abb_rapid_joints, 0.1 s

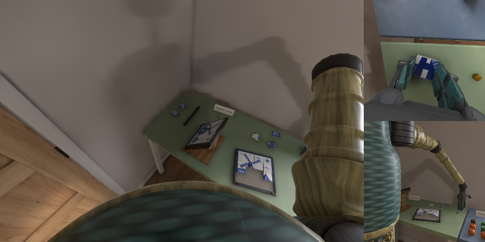R joints 98 35 -39 77 63 -40 50, 479 -862 21, 1 0 -100, -54 84 0, 49. Torso joints 819. Camera 126 -14 883, 63 -8 -77, -12 -99 0
MoveAbsJ [97.7,35.3,-39.2,77.1,63.5,-39.6,50.4], vmax, fine, tool0;
g_MoveTo 49.4;
Set_torso [819.4];

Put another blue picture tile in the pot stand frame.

MoveAbsJ [98.9,34.9,-39.8,78.2,63.2,-39.1,49.7], vmax, fine, tool0;
g_MoveTo 42.5;
